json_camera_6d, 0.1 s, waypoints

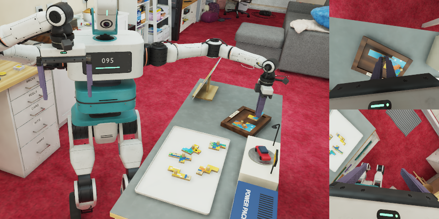R -319 -51 1006, -7 86 50, -96 8 -27, 128. L 472 21 1536, -7 87 49, -8 48 -87, 11. Base. Camera 825, 7 -86 -50
{"right": {"position": [-0.319, -0.051, 1.006], "rotation": [0.277, 0.495, -0.823, -0.958, 0.080, -0.275], "gripper": 0.128}, "left": {"position": [0.472, 0.021, 1.536], "rotation": [0.994, 0.103, -0.032, -0.078, 0.484, -0.871], "gripper": 0.011}, "base": [0.000, 0.000, 0.000]}

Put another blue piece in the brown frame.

{"right": {"position": [-0.320, -0.051, 1.005], "rotation": [0.277, 0.496, -0.823, -0.958, 0.080, -0.275], "gripper": 0.128}, "left": {"position": [0.474, 0.025, 1.540], "rotation": [0.997, 0.081, -0.011, -0.049, 0.493, -0.869], "gripper": 0.000}, "base": [0.000, 0.000, 0.000]}
